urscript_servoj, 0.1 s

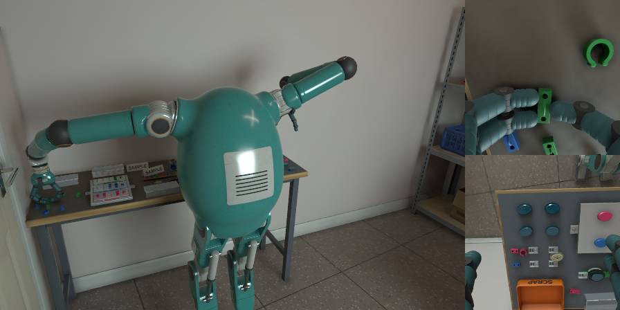R joints 72 127 -71 137 105 -69 -62, 251 -423 220, 0 -1 -100, 0 100 -1, 126, tips 0 -75 146, 12 74 147, -12 74 147. L joints 27 85 -43 61 -78 62 -123, 340 678 0, 1 -1 -100, -20 -98 1, 9, tips 0 15 130, 12 -11 131, -12 -12 131. Torso joints 470. Base. Camera -1087 456 722, 85 -38 -38, -40 -92 1
servoj([1.2570, 2.2173, -1.2327, 2.3966, 1.8349, -1.2053, -1.0772]) # right
rq_move(0) # right
set_thumb([0.000, -0.075, 0.146]) # right
set_index([0.012, 0.074, 0.147]) # right
set_middle([-0.012, 0.074, 0.147]) # right
servoj([0.4638, 1.4893, -0.7523, 1.0652, -1.3655, 1.0854, -2.1542]) # left
rq_move(236) # left
set_thumb([0.000, 0.015, 0.130]) # left
set_index([0.012, -0.011, 0.131]) # left
set_middle([-0.012, -0.012, 0.131]) # left
set_torso([0.470])
set_base([0.000, 0.000, 0.0000])

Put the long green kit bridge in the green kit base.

servoj([0.4622, 1.4943, -0.7512, 1.0710, -1.3638, 1.0856, -2.1516]) # left
rq_move(243) # left
set_thumb([0.000, 0.013, 0.128]) # left
set_index([0.012, -0.009, 0.130]) # left
set_middle([-0.012, -0.010, 0.130]) # left
set_base([0.000, 0.000, -0.0001])
